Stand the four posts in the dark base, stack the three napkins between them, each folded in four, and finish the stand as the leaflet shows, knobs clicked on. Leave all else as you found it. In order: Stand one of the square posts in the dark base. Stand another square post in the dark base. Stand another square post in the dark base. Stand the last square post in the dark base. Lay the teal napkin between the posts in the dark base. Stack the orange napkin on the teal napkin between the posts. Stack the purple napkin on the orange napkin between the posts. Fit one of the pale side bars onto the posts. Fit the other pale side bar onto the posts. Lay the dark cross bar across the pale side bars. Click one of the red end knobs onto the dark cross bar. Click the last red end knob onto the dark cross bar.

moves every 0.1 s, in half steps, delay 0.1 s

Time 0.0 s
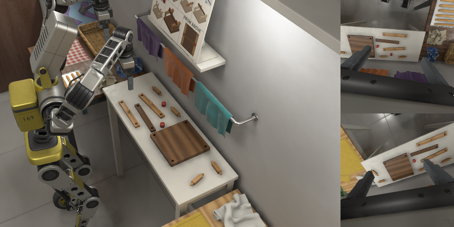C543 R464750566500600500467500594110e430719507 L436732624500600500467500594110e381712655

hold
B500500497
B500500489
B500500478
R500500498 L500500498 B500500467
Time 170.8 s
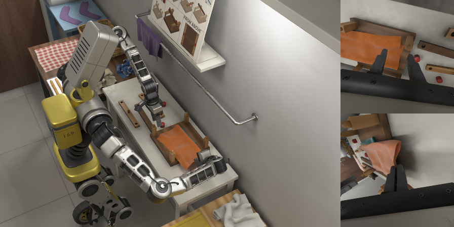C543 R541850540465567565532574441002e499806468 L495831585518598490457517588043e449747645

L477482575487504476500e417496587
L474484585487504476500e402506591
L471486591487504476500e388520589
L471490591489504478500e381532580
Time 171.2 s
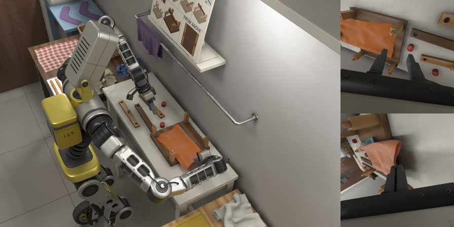C543 R541850540465567565532574441002e499806468 L490827601536591480464533587043e431745664

L472492585489504480500e383550566
L478496568492502485500e402554550
L485500550495500491500e429546532
L492500527499500496500e462524515
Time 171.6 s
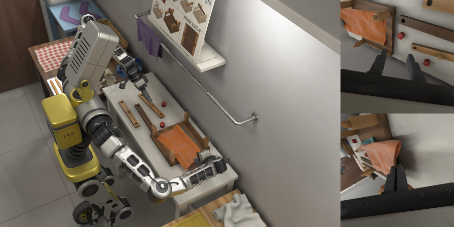C543 R541850540465567565532574441002e499806468 L484825619548583471473546585043e406755679

hold
hold
hold
hold
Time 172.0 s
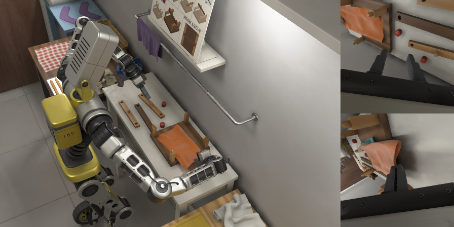C543 R541850540465567565532574441002e499806468 L483825622550581470474547584043e402758681

Le497522508
Le494546513
Le492552513
Le495550509
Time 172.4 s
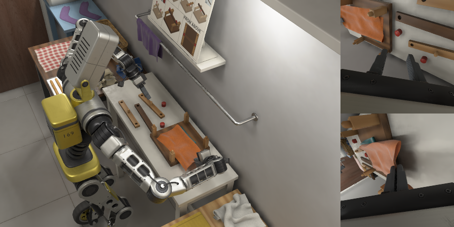C543 R541850540465567565532574441002e499806468 L483825622550582471473547584043e401763682

Le497554508
Le497552506
Le497550504
Re500500498 Le498546502
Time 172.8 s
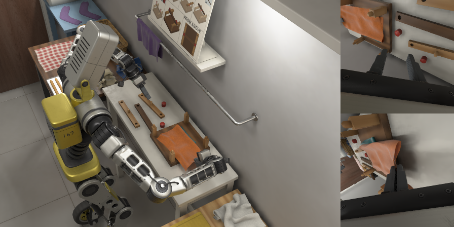C543 R541850540465567565532574441002e499806468 L483825622550582471473546584043e400774684

Le496544501
Le500546498
Le501548496
Le503548494
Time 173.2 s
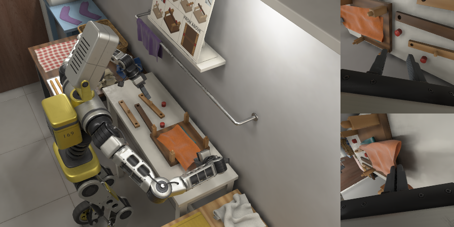C543 R541850540465567565532574441002e499806467 L483825622550582471473547584043e400784684

Le501550494
Le503552490
Le504552488
Le506554485
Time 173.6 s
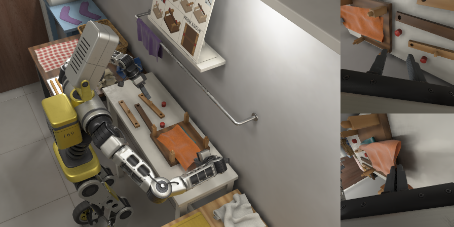C543 R541850540465567565532574441002e499805468 L483825622550582471473547584043e400795682

Le507556483
Le511558477
Le512560473
L500500500500500500500e512560469
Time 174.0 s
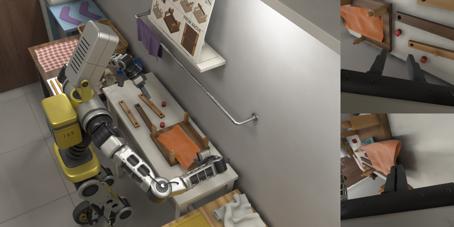C543 R541851540465567565532574441002e499806468 L483825622550582471473547584043e402807678

Le515562464
Le518562458
L499500504500500498500e511548465
L494496515503500494500e487516492
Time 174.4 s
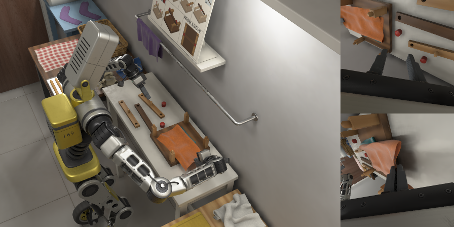C543 R541850540465567565532574441002e499805468 L483825622550581470474547584043e405820671

L488488529506502489500
L480482544507504481500
L474478557507504477500
L470474568510504473500
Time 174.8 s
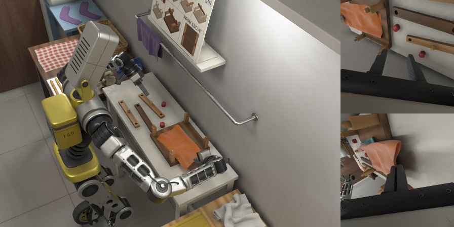C543 R541850540465567565532574441002e499806467 L480823628556578472479546586043e397821671

L469472574511504469500
L469472576511504469500e384472491
L469472576511504469500e408502468
L471474577512504469500e432530454
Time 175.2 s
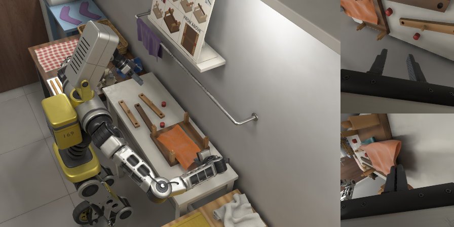C543 R541850540465567565532574441002e499806468 L474817644571566475491543590043e373815672

L470476579512504469500e451542448
L468476580511504469500
L466474580511504469500
L468476580510504471500
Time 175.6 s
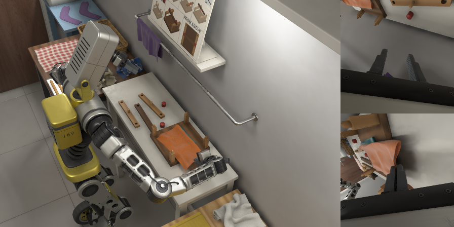C543 R541850540465567565532574441002e499806468 L467811661584549477504536593043e361823662

L470478581512504471500
L470478581512506473500
L472478583512506473500
L474478583512506473500
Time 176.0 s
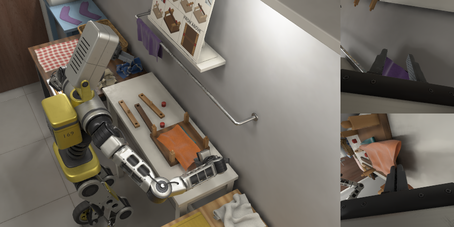C543 R541850540465567565532574441002e499806468 L460806678592532477514526596043e361829656

L476478583512506473500
L476478585514506474500
L478480584514506474500
L481482578511506477500
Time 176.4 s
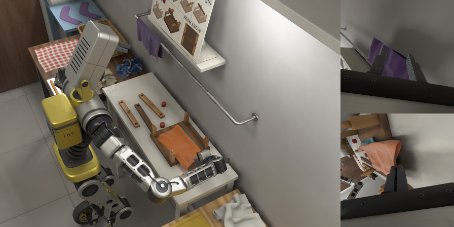C543 R541850540465567565532574441002e499806467 L454801697596515475523513596043e368830659

L484486568509504481500
L486488553508502485500
L491492535506502489500
L495496518
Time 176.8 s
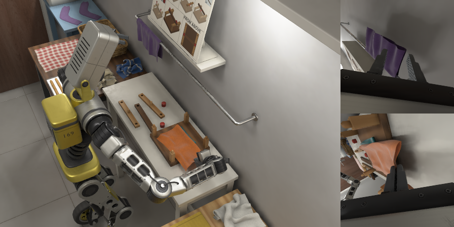C543 R541850540465567565532574441002e499806467 L451798712596502472528502596043e375826666

hold
hold
R503500496498500500500
R505500493496500497500
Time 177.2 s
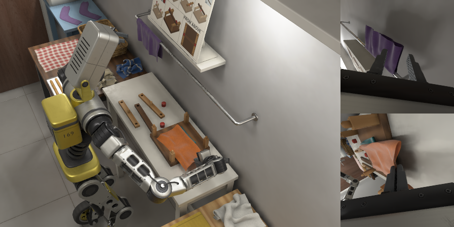C543 R541850540465567565532574441002e499806467 L450797714596500471529500596043e376825667

R506500489494500497500
R504498488493500495500
R503494494487500492500
R500492500479500489500
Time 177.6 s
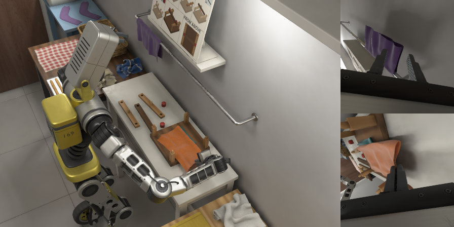C543 R542850538466570562533571438002e499804467 L450797714596500471529500596043e376825667

R495486505478500487500
R493480509478500487500
R492478513476500486500
R492478513475500488500
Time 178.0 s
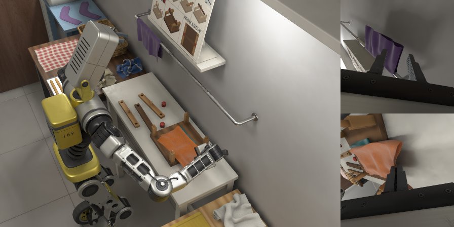C543 R541847539474584548540555426002e500801466 L450797714596500471529500596043e376825667

R492476513477500489500
R492476513478500487500
R492476515476500486500
R492476515475500488500
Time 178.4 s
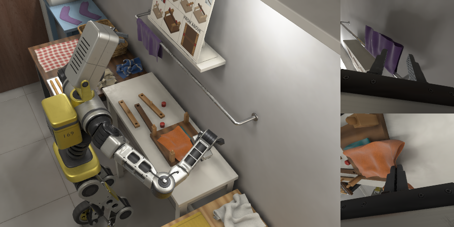C543 R540842542483593532544537418002e502799468 L450797714596500471529500596043e376825667

R491476517475498488500
R491476517476500486500
R490476517476500486500
R490478517477500489500
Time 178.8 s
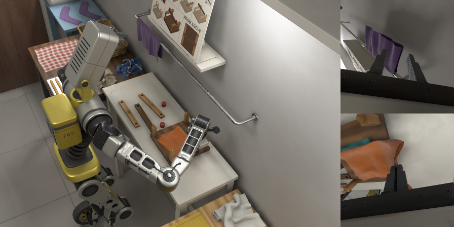C543 R538836545492599515547516413002e507798475 L450797714596500471529500596043e376825667

R489482519477500489500
R489486521478500487500e523484540
R487486522478500487500e524472542
R484486524479500489500e524470546
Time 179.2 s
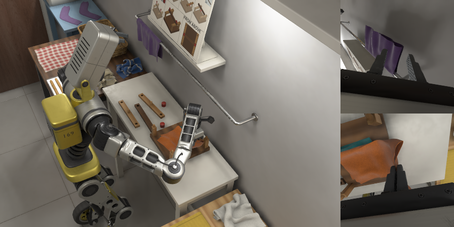C543 R535832550502600497547497412002e512796483 L450797714596500471529500596043e376825667

R484488526479500489500e521472548
R484488528479500489500e521470553
R484488528477500489500e519470553
R484490528477500489500e516470559
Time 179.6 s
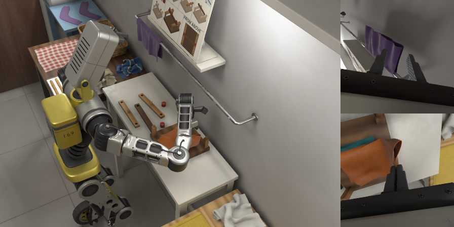C543 R532830555510598481546479414002e517790494 L450797714596500471529500596043e376825667

R484490528479500489500e512472558
R482492528479500489500e509466562
R484496530481500489500e507462562
R484496528481500491500e504466559
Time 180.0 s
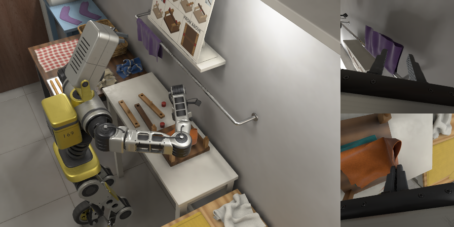C543 R528828561518592466544461419002e520783507 L450797714596500471529500596043e376825667

R484498528485500492500e498470558
R482504530487500492500e496472558 L500500500
R482510530487500494500e492472555
R484510530489498494500e490476557 Le498500502
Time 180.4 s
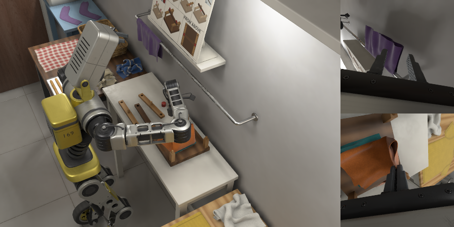C543 R524828568524586455541449424002e520776519 L450797714596500471529500596043e376824667

R484512530489500492500e488480557
R482514528489500492500e486484557
R484518528487500494500e482486558
R484516528487500494500e477482561
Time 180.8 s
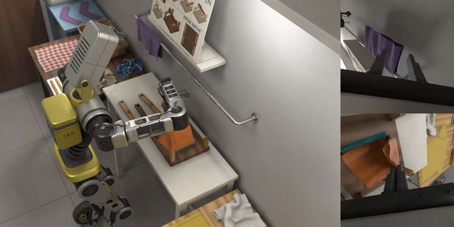C543 R521831574528580447538440429002e517772532 L450797714596500471529500596043e376824667

R484516526489500492500e476484557
R487518522491500493500e477490549
R487522520492500497500e478494543
R487524520494500497500e475494545
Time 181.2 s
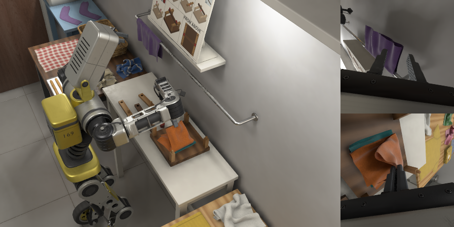C543 R518835580532574441535433435002e512769544 L450797714596500471529500596043e376824667

R489526521496498497500e476498543
R489528521496498497500
R490528517496500497500
R490526513496500497500
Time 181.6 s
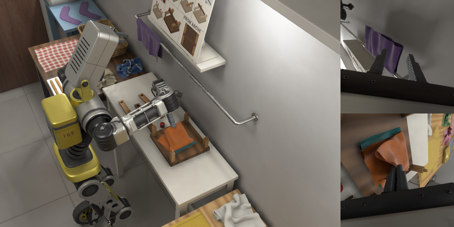C543 R515841584534571438534430437002e507769553 L450797714596500471529500596043e375824667

R493522509
R495516507498500500500
hold
R500502500
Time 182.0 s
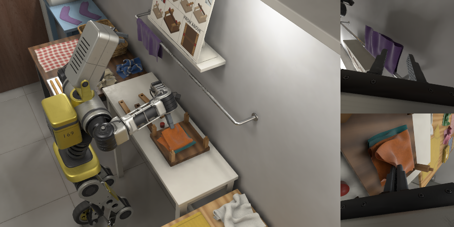C543 R514845586534570437533428439002e505773557 L450797714596500471529500596043e375824667

hold
hold
hold
R500504502
R497508504498500500500
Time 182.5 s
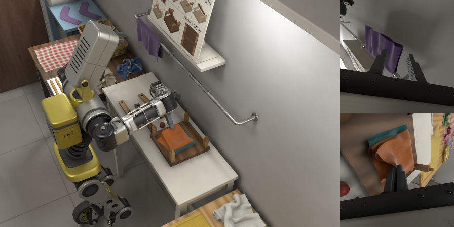C543 R514845586534570437533428439002e505774557 L450797714596500471529500596043e376824667

R497514506
R495516505498500498500
R495518505498500498500
R495518505498500498500
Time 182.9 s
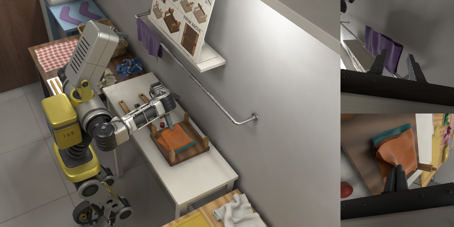C543 R513848587535569436532427440002e504776559 L450797714596500471529500596043e376824667

R495516505
R497512504498500500500
R500508502498500500500
R498506502
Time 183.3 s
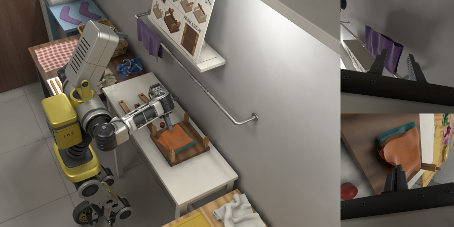C543 R513851588535567435532426441002e502779561 L450797714596500471529500596043e376824667

R498504502498500498500
hold
hold
hold
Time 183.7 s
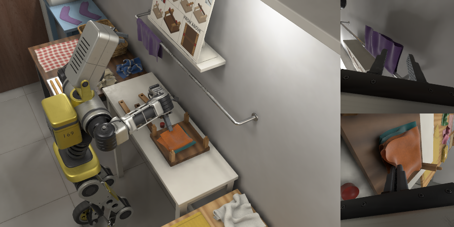C543 R512852588536566434531425441002e501780562 L450797714596500471529500596043e376824667

hold
R500498500500500502512
hold
R500500500500500500500
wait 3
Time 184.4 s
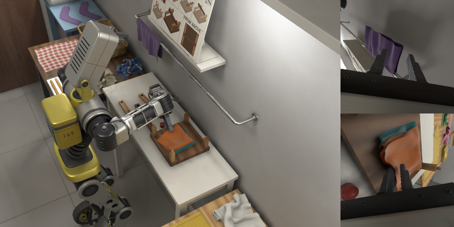C543 R512852588535567434532425441014e501780562 L450797714596500471529500596043e376824667

R500500502
R497500504
R495498505
R495498509
R494496511
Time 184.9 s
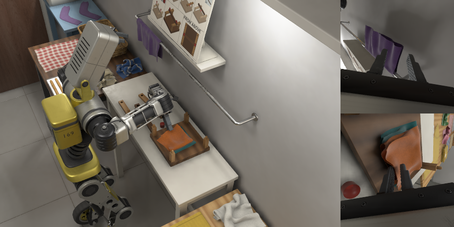C543 R512852589535567434532425441014e501780563 L450797714596500471529500596043e376824667

R492496513
R491494517
R491492519500500498500
R489486519
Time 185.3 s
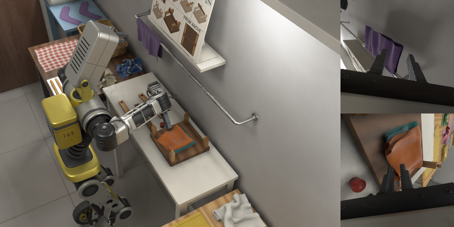C543 R510851592535567434531425441014e499780565 L450797714596500471529500596043e376824667

R489482519
R492478515
R492476511
R493472507
